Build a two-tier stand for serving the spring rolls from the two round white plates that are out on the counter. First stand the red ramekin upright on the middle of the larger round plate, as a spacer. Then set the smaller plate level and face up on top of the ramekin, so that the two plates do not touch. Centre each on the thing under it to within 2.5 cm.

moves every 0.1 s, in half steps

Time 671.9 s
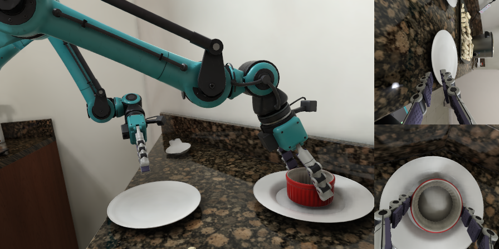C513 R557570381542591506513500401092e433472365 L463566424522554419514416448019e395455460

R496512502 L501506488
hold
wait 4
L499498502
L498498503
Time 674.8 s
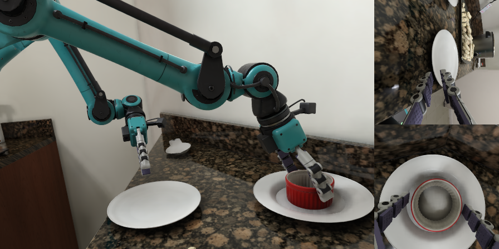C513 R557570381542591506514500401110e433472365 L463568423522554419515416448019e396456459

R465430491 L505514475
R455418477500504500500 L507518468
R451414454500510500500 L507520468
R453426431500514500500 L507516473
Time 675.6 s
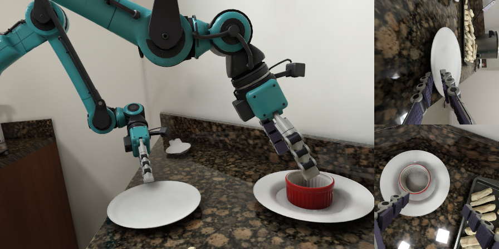C513 R542549361543590501501500400110e419448357 L466574414522554419515416448019e401461455

R474480431499510502500 L502506489
R483486457 L500504493
R492492480
R497494493500502500500
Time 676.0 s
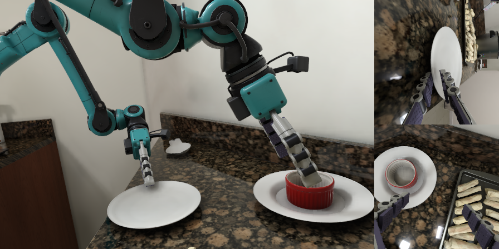C513 R539547352542591499496500400110e417445353 L466575412522554419515416448018e401462454

R498496499
hold
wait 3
R497496505
hold
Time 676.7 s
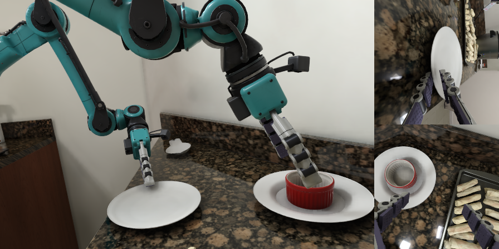C513 R539547351542591499496500400110e417445353 L466575412522554419515416448018e401462454

hold
hold
L499498497500502500482
hold
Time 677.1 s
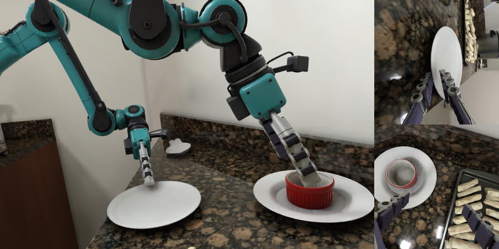C513 R539547352542591499496500400110e417445354 L466575412522554419514416447018e401462454

hold
hold
hold
L496496502
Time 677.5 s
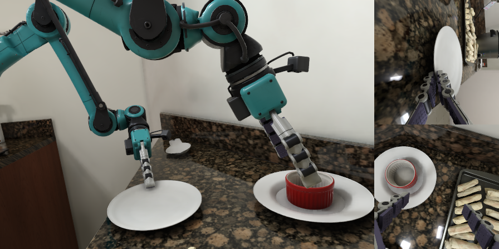C513 R539547352542591499496500400110e417445354 L467575412522554419514416447005e402462454

hold
L498486503494500498500
L498472503488500496500
L499454504478500492500
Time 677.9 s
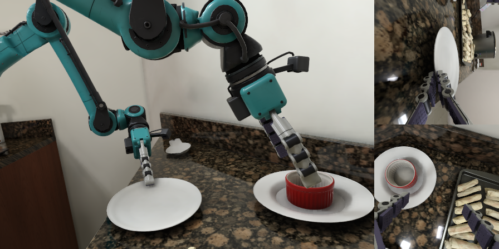C513 R539547352542591499496500400110e417445354 L467573412522552417514414450005e401462455

L504442505472498491500
L511438502474498492500
L514444500480500494500
L512462501
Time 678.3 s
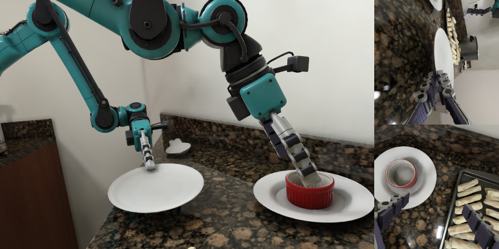C513 R539547352542591499496500400110e417445354 L468564412524540412510408461006e400461457

L504478501494500498500
hold
L497494501
hold
L500496500
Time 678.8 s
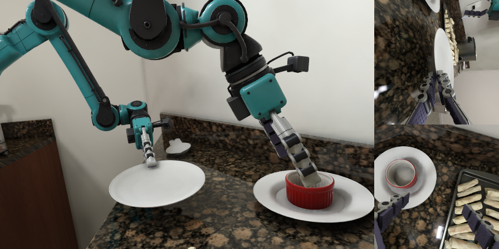C513 R539547352542591499496500400110e417445354 L469562412524539411510408463006e400460457

L513492499496496499500
L532486495494492498500
L560478490494486498500
L585472486495480497500
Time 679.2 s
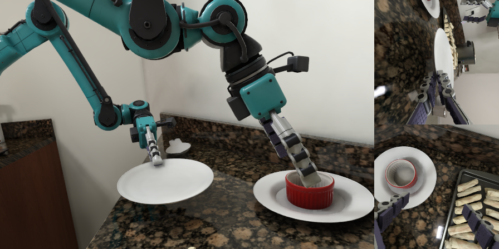C513 R539547352542591499496500400110e417445354 L475561411528538412512407464006e400461455

L602468483495476497500
L610468481493474495500
L615474482492472497500
L619480482492472497500
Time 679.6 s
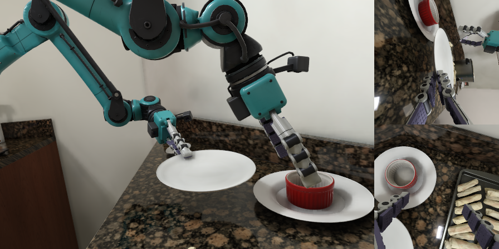C513 R539547352542591499496500400110e417445354 L495556407542536417516407468006e402462451

L620490481495472497500
L620494481495472497500
L620498481493472495500
L619500482493472495500
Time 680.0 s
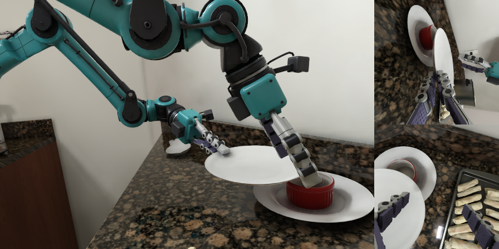C513 R539547352542591499496500400110e417445354 L514556404554535423520406472006e406468446

L612504482493474495500
L603508484495476497500
L576516489495482497500
L545524495
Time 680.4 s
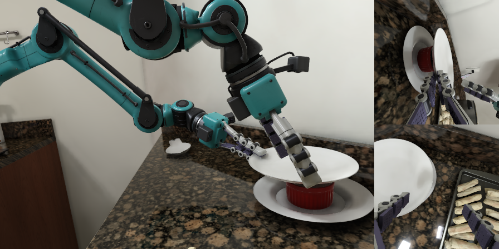C513 R539547352542591499496500400110e416445354 L536558400567532433524405478006e410478441

L518524498
L504520501
L499510502499500497500
L497502501
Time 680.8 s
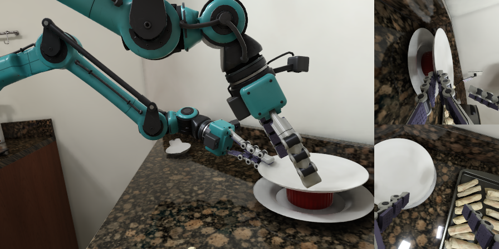C513 R539547352542591499496500400110e416445354 L539563399568532434524405479006e411484441

hold
hold
hold
L496498502500500500520
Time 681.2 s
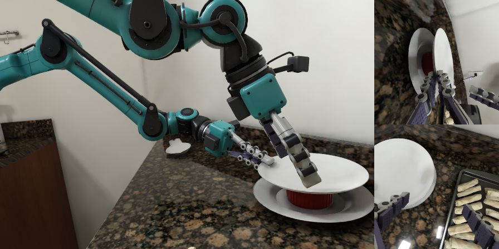C513 R539547352542591499496500400110e416445354 L539563399568532434523405478006e411484440

hold
L497496501
hold
hold
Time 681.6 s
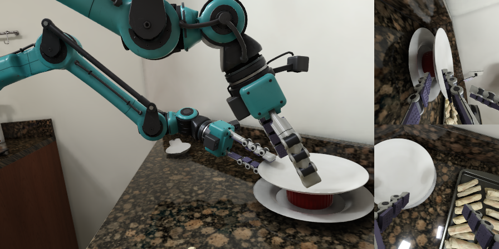C513 R539547352542591499496500400110e416445354 L539563399568532434523405478026e411484440

hold
L495496504
L486490513
L473484525
L453472543
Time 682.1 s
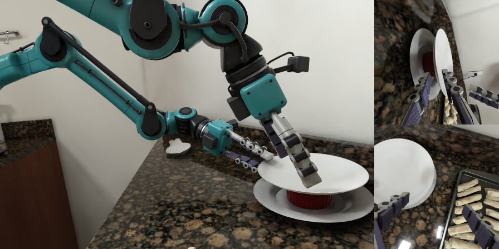C513 R539547352542591499496500400110e417445354 L538563400568532434523405478026e411482441

L436460558
L426448568
L427442567
L440448556
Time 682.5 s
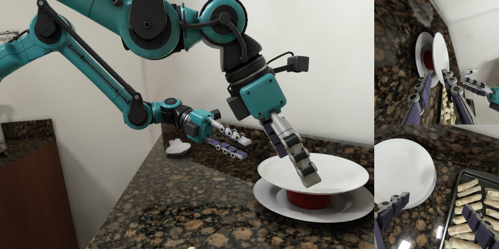C513 R539547352542591499496500400110e417445354 L525555412568532434523405478026e406469447

L456458540
L474472523
hold
hold
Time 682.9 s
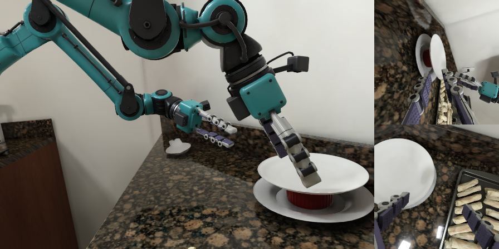C513 R539547352542591499496500400110e417445354 L520550417568532434523405478026e403463450

hold
hold
hold
hold
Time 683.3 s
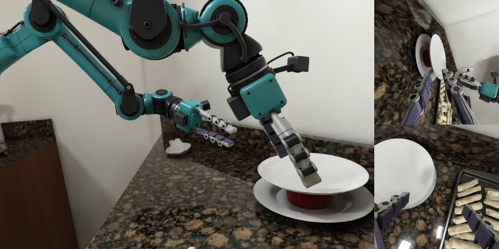C513 R539547352542591499496500400110e417445354 L520549417568532434523405478026e402463450

hold
hold
hold
